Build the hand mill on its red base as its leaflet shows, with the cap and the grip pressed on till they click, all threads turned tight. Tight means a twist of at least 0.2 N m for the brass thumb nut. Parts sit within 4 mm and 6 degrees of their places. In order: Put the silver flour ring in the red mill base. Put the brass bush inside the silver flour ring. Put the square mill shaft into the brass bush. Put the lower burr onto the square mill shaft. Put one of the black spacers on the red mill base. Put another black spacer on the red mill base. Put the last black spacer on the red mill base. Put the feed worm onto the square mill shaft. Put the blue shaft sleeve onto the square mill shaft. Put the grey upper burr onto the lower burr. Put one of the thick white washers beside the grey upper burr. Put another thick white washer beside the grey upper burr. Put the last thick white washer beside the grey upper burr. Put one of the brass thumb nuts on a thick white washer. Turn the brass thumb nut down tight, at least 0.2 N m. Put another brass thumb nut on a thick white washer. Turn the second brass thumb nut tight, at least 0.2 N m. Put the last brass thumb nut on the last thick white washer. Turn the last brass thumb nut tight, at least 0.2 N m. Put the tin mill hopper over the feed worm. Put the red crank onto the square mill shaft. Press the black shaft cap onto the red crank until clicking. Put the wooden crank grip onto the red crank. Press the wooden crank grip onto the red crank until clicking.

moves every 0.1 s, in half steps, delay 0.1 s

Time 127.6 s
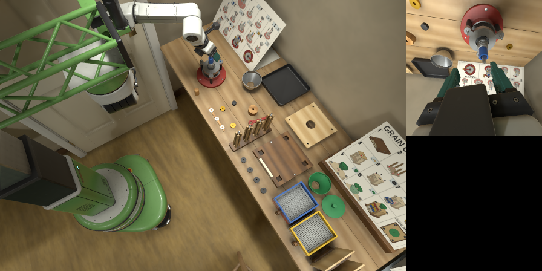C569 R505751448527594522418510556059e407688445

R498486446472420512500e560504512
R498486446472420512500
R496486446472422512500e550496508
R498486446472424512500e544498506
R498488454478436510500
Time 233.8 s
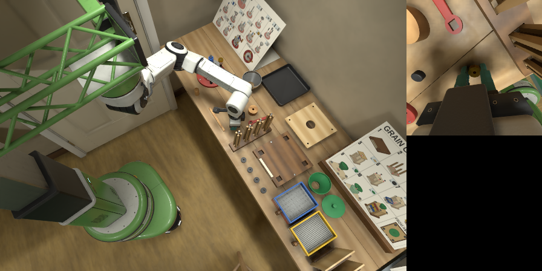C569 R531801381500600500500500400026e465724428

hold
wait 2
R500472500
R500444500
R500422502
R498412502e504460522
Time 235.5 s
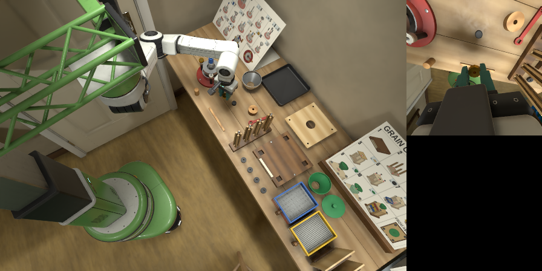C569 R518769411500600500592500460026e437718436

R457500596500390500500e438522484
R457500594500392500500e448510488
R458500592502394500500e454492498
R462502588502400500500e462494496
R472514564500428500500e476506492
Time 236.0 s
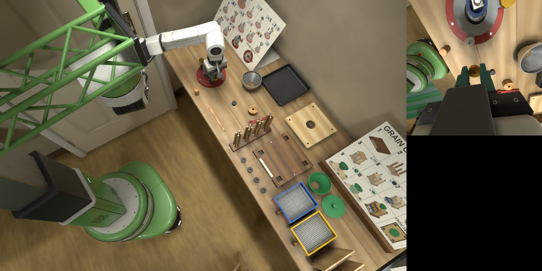C569 R506770436500600500583500556026e423720433

R484526534500460500500
R494520512502484500500
R498506504
R500500500500500500500
hold
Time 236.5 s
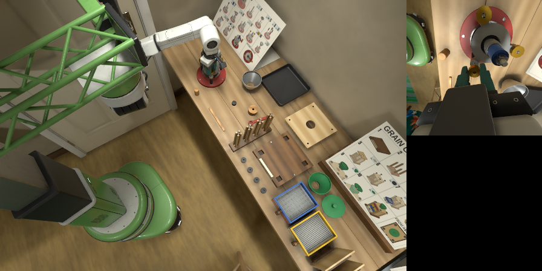C569 R503774443500600500564500577026e421723431

hold
R500502500
R500506500
R500508498
R500508498
R500508500
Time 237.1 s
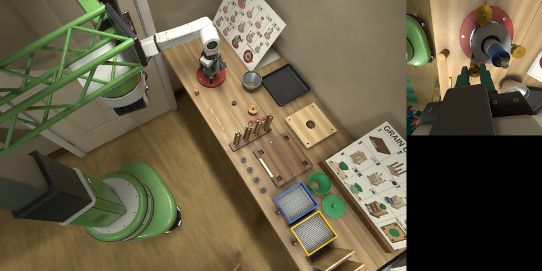C569 R503775443500600500564500576026e422723431

R500510500
hold
hold
hold
R500506500
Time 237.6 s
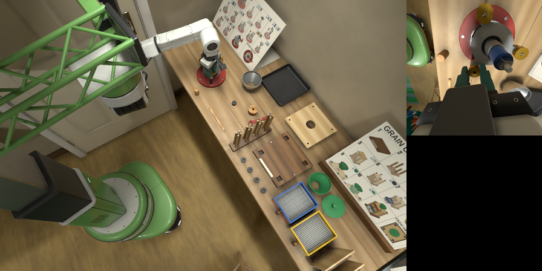C569 R503777443500600500564500576026e422724430

R500514500
R500512500
hold
R500500500
hold
R500500500500508500500
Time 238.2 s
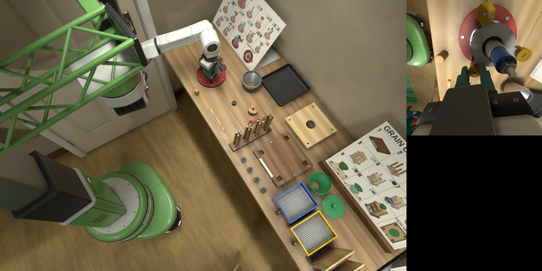C569 R503779443500600500564500577026e422725430

R500500500500546500500
R500500500502586500500e498464520
R500500500500606500500
R500500500500610500500
R500500500500610500500e500462522
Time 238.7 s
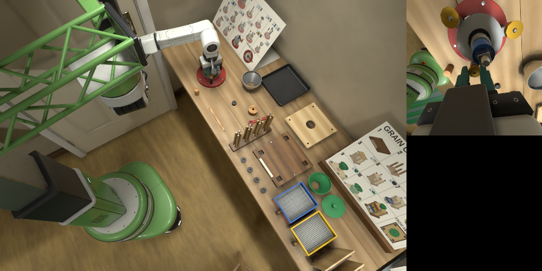C569 R503779443500600500599500514026e421718434

R500500500500610500500
R500500500500612500500e502462518
R500500500500612500500
R500500500500610500500e504466514
R500500500500610500500
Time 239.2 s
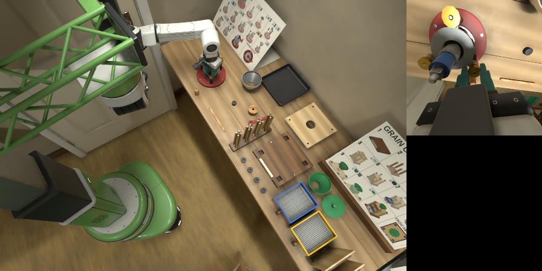C569 R503779443500600499563500423026e422708439

R500500500500610500500e504466514
R500500500500610498500
R500500500500612498500
R500500500500612500500e506472510
R500500500500610500500
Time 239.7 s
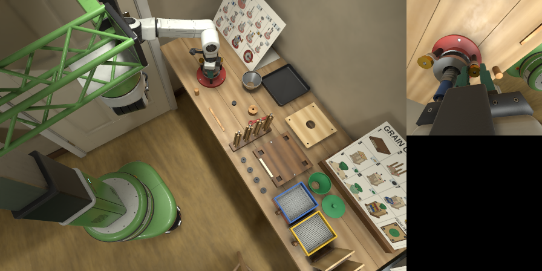C569 R503779443500600499467499406026e423700442

R500500500502610500500
R500500500502612500500e506474508
R500500500500612500500
R500500500500610500500
R500500500500610500500e506476506
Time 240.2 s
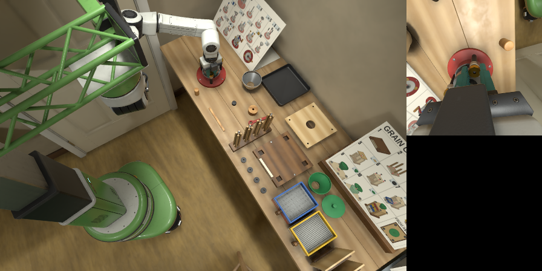C569 R503779443500600500402500479025e425695443

R500500500500612500500
R500500500500612500500
R500500500500610500500e506482504
R500500500500610500510
R500500500500610500500
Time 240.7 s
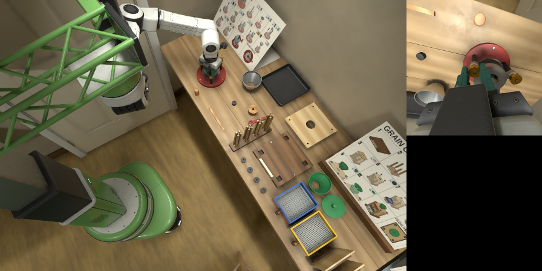C569 R503779443500600500431500573025e427689445

R500500500500596500500e508484504
R502500500500520500500
R500500500500438500500
R498498500500396500500
R500498500500388500500e492514496
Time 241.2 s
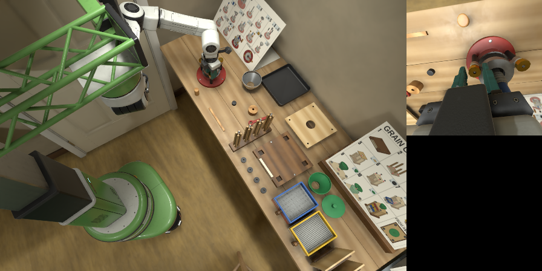C569 R503779443500600500429500570035e427690445

R500500500500388500500
R500500500500388500500
R500500500500390500500e494516496
R500500500500390500500
R500498500502388500500
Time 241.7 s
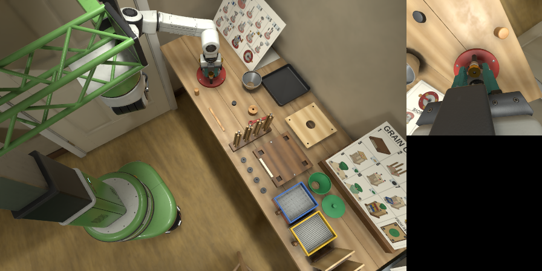C569 R503779443500600500403500476035e425694443

R500500498500388500500e494522494
R500500498500388500500
R500500500500388502500
R500500500500388500500e498520494
R500500500500388500500
